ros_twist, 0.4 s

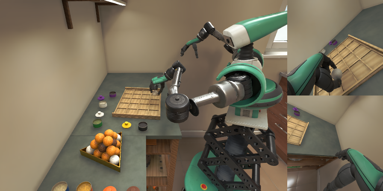R 421 -209 250, 0 0 -100, 100 0 0, 96, tips 15 -12 123, 21 106 124, 4 106 125, -13 107 122, -28 104 102. L 496 173 87, 14 5 -99, -93 -35 -15, 19, tips 14 -22 124, 15 -70 125, 7 -43 69, -10 -41 61, -22 -40 55. Camera 70 963 544, 48 -74 -47, -84 -54 -1

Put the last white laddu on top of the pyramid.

right_twist: {linear: {x: 0.000, y: 0.000, z: 0.000}, angular: {x: 0.00, y: 0.00, z: 0.00}}
right_gripper: {position: 0.096}
right_thumb: {thumb_x: 0.000, thumb_y: 0.000, thumb_z: 0.000}
right_index: {index_x: 0.000, index_y: 0.000, index_z: 0.000}
right_middle: {middle_x: 0.000, middle_y: 0.000, middle_z: 0.000}
right_ring: {ring_x: 0.000, ring_y: 0.000, ring_z: 0.000}
right_little: {little_x: 0.000, little_y: 0.000, little_z: 0.000}
left_twist: {linear: {x: -0.013, y: 0.130, z: 0.170}, angular: {x: 0.03, y: -0.07, z: 0.12}}
left_gripper: {position: 0.004}
left_thumb: {thumb_x: 0.000, thumb_y: 0.000, thumb_z: 0.000}
left_index: {index_x: 0.000, index_y: 0.000, index_z: 0.000}
left_middle: {middle_x: 0.000, middle_y: 0.000, middle_z: 0.000}
left_ring: {ring_x: 0.000, ring_y: 0.000, ring_z: 0.000}
left_little: {little_x: 0.000, little_y: 0.000, little_z: 0.000}
